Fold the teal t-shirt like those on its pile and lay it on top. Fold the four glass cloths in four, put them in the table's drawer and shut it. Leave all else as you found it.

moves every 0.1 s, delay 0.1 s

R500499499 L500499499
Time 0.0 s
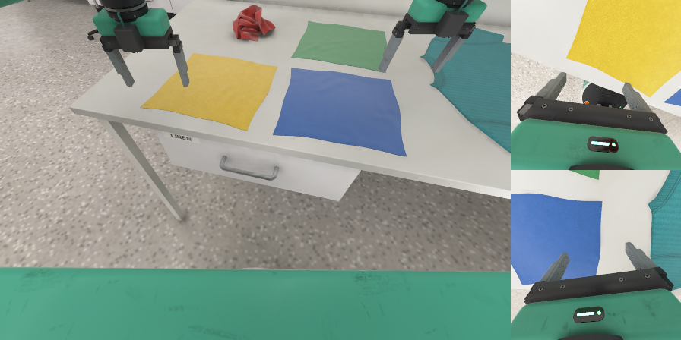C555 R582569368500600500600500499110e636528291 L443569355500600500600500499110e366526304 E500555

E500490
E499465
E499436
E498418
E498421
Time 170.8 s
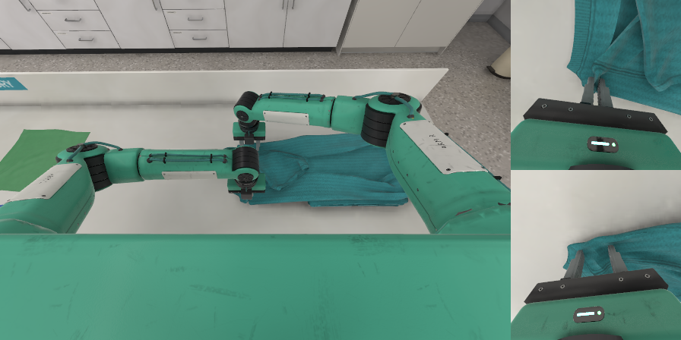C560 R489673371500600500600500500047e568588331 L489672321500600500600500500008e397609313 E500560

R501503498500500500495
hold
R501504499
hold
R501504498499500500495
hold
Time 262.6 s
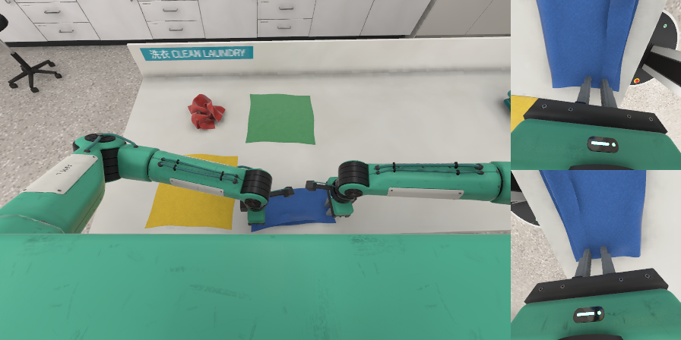C560 R555673310500600498498502600019e639584288 L496673305500600499502499400019e405606318 E500560

R500503496 L499504496
R500503496500500500505 L499504496500500500505
R500504496 L499504495
R500504495500500500505 L499503495500500500505
R500503495 L499503496
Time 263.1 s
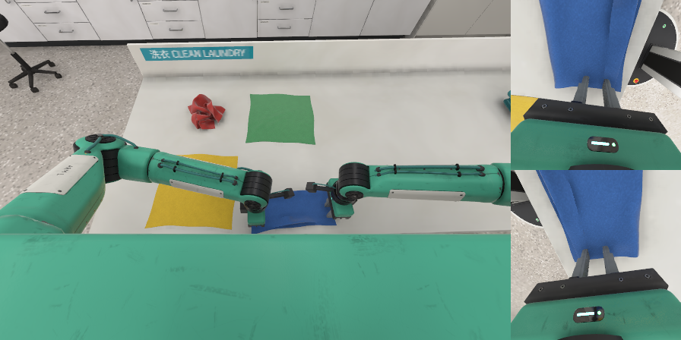C560 R555673309500600499498501600027e639584287 L496673303500600499502499400027e405607318 E500560

R500503496500500500506 L499504497500500500505
R500504496 L499504496
R500504496
hold
hold
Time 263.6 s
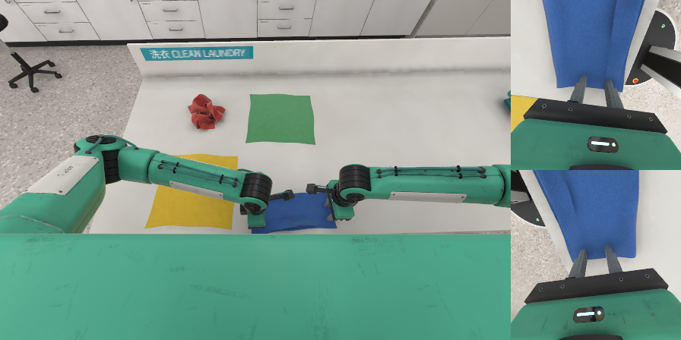C560 R555673308500600499498501600035e640584286 L496673302500600499502499400035e405607318 E500560

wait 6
L499504498499500500500
R500503498499500500500
L499503498499500500500
R500504498499501499500
L499504499499500500500
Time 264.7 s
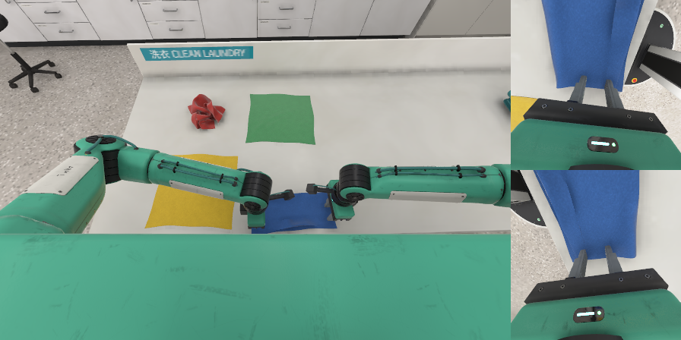C560 R555673307500600498498502600036e640584287 L496673302500600498502498400036e405607318 E500560

R500504498499500500500
hold
hold
hold
R501504498499500500504 L499504498500500500504
R501503497
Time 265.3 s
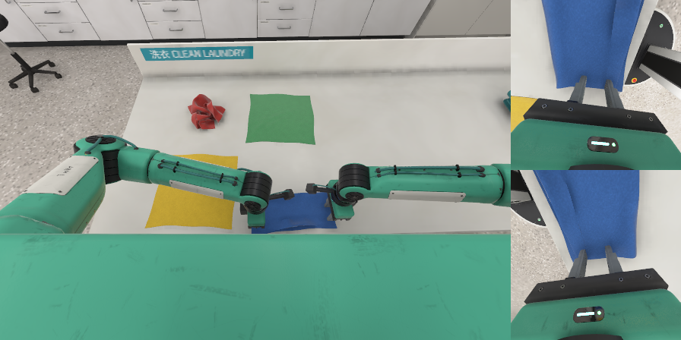C560 R555673308500600498498502600036e639584287 L496673302500600497502497400036e405607318 E500560

R500504497500500500505 L499504498499500500505
R500504497 L499503497
R500504497500500499504 L499504498500500500504
L499504497
R500503497499501500505 L499504497500500500505
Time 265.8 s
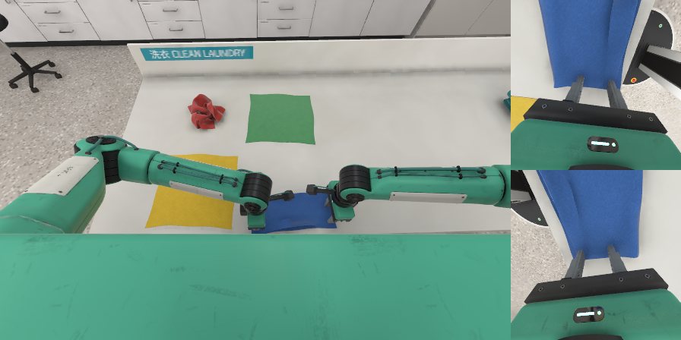C560 R556673307501600498497502600045e640584287 L496673301500600498502498400046e405608318 E500560

R500504496
R500504497500500500504 L499503497500500500504
R500504496 L499504497
L499504498
hold
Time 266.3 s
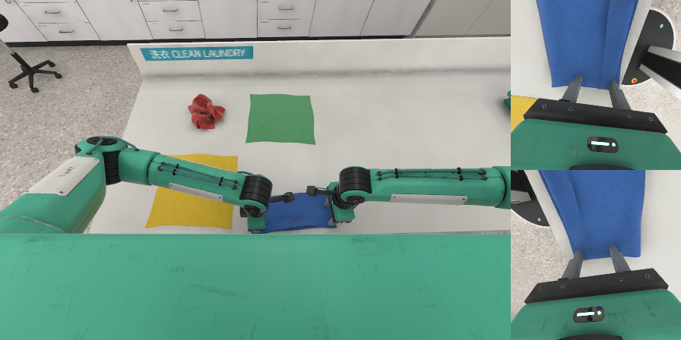C560 R555673306500600498498502600053e640584286 L496673300501600499502499400053e405608317 E500560

hold
R500503496498500500500 L499503497498500500500
R501502494497500500500 L499502496497500500500
R501501492495500500500 L499501493495500501500
R500500489493500500500 L499501490493500501500
R500501487493500500500 L499501489493500500500
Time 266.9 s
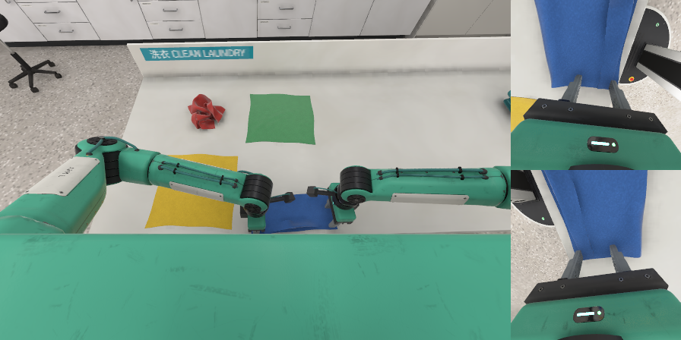C560 R556673304500600494498506600054e640584286 L496672298500600494502494400054e405608317 E500560

R500501486 L499502488
R500502483 L499502487
R500501482 L499502485
R500501480 L499501483
R500501479 L500501482
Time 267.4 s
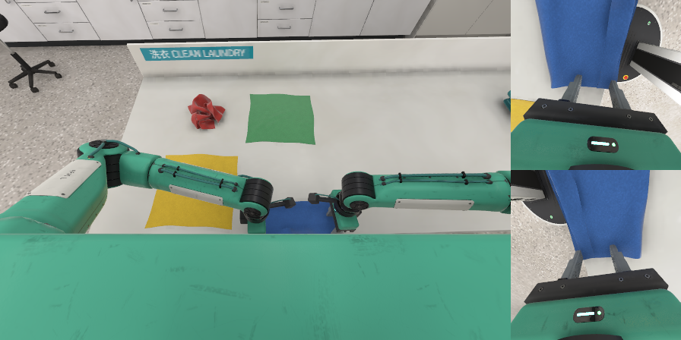C560 R556672296500600490498510599054e641584284 L496672292500600490502490401054e405610316 E500560

R500500477 L500501482
R500500475 L500500480
R500500476 L499500480
R500500481 L499500484499500500500
R499500487 L500500489
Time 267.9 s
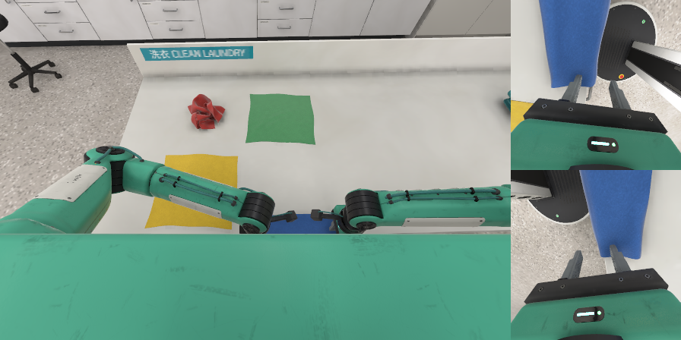C560 R556672284500599489498511599054e643586279 L496672283500599490502490401054e407613314 E500560

R499500494
hold
hold
hold
hold
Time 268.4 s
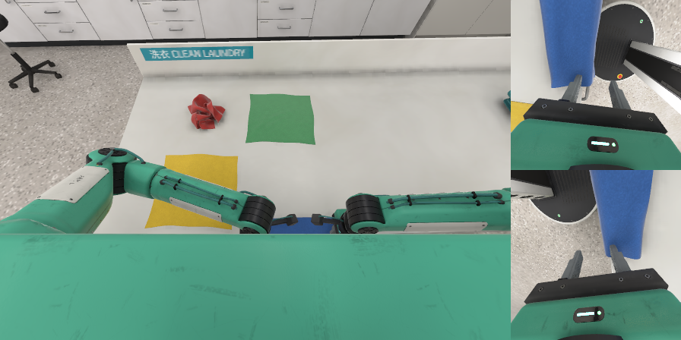C560 R556672282500599489498511599054e643586278 L496672281500599489502489401054e407614313 E500560

hold
hold
hold
hold
hold
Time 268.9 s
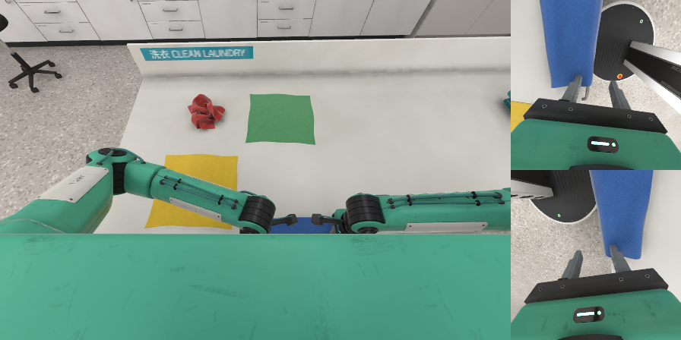C560 R556672282500599489498511599054e643586278 L496672281500599489502489401054e407614313 E500560

hold
hold
L499501499
hold
R499501499 L499501499
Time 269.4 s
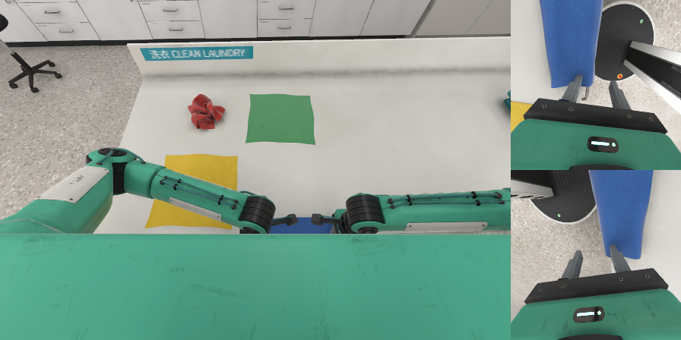C560 R556672282500599489498511599054e643586278 L496672281500599489502489401054e407614313 E500560

R499502499 L499502499
hold
hold
hold
R500501502 L499502502
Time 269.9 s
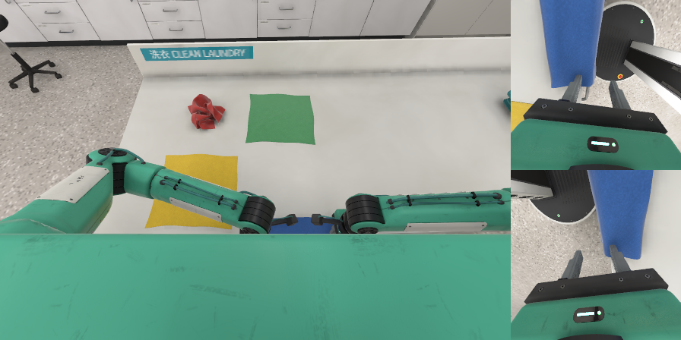C560 R556672282500599490498510599053e643586279 L496672281500599489502489401053e407614314 E500560

R499502506 L499502506
R499502510 L499502510
R499502513 L498502513
R500503514 L498503514
R500503514 L499503515
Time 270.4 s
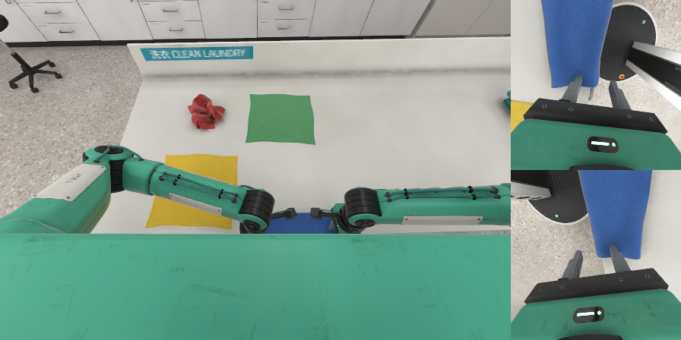C560 R556672287500599490498510599053e643586280 L496672286500599489502489401053e406613315 E500560

R500503515 L499503515
R499503515 L499503515
R500503515 L499503515
R500503515 L498503515
R500503515 L498503514
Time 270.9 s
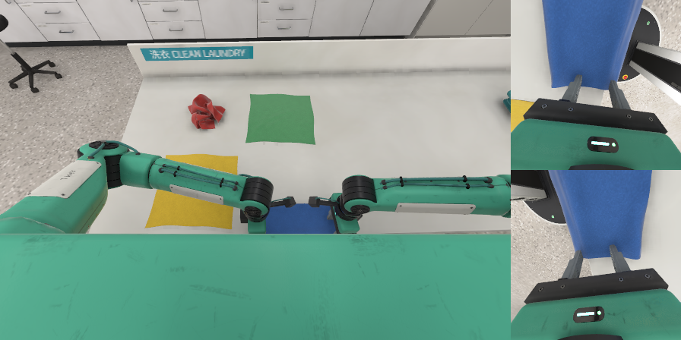C560 R556673296500599490498510599053e641585283 L496672295500599489502489401053e405610316 E500560

R500503514 L499503514
R499503514 L499503515
R499503514 L498504515
R500503515 L498503515
R500503515 L498503514
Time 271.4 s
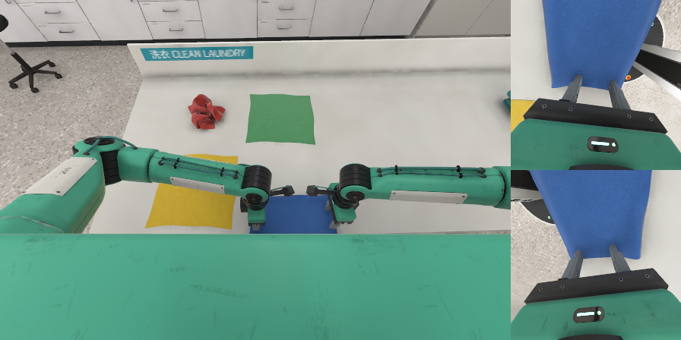C560 R556673304500599490498510599053e640585286 L496672303500599490502490401053e404608317 E500560

R500503515 L499503514
R500503514 L499504514
R500503511 L499503512
R500503507 L498503509
R500503504
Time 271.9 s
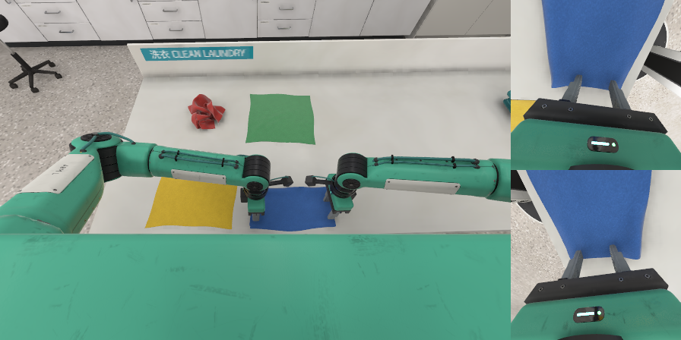C560 R555672311500599490498510599053e638585289 L496672310500599490502490401053e404606318 E500560

hold
hold
R498491499 L498491501
R494480499 L495480503499499500500
R488479500500504500500 L493479506500494500500
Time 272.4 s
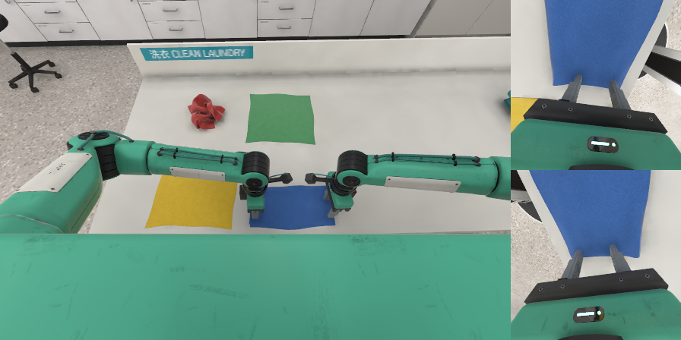C560 R555670311500599489498511599054e638584288 L495669311500599489502489401054e403605318 E500560

R484484498500508499497 L489485509501489500497
R479489497501511499500 L486490511501486500500
R476492497502512499500 L485493515502484501500
R474493496502512499500 L483495518502484501500
R472494496502512499496 L481495519502484501496
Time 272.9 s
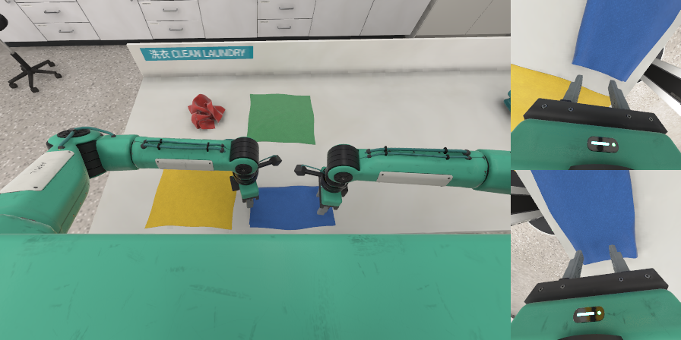C560 R545663310500600491516509598051e634586294 L489662317501600492526491404051e396602317 E500560

R469495496502513499500e478512520 L479495520502484501500
R467496495502513500500e475512520 L479496521502483501500
R466496495502512500500 L479497521501483501500
R465497495502512499497 L479498522501484501497
R465498495501512499500 L478498522502484501500
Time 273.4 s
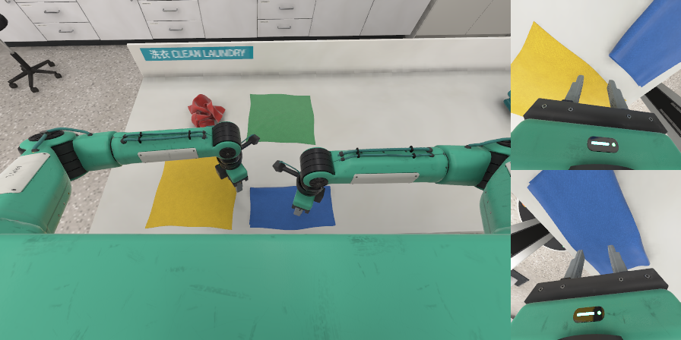C560 R527660308499600495539505592044e622593304 L478661329502600494555494417044e387599314 E500560

R465498495502513500500 L479498521502484501500
R465498495502513500500 L479499520502484501500
R465499495502512499496 L481499518502484502496e490494497
R465499496502512499500 L483499516502484501500
R466499497502513500500 L483499515502485501500
